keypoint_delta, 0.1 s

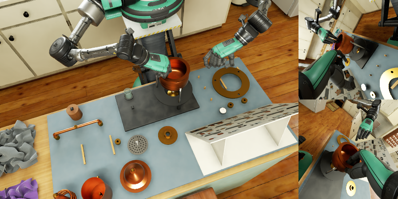R -1 714 547, 5 100 0, 99 -4 15, 0, tips 14 41 123, 23 52 126, 6 54 125, -10 43 56, -22 42 51. L 230 721 573, -6 95 -32, 100 7 2, 36, tips 15 -12 111, 15 -82 112, 6 -44 75, -10 -40 66, -22 -39 59. Base. Camera 929, -6 85 52, 100 7 0

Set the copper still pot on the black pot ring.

R499527501502500500502499500t513546467i493472484m498472478r500499500l501499501 L500500500t500500500i500499500m500500500r500500500l500500500 B500500500
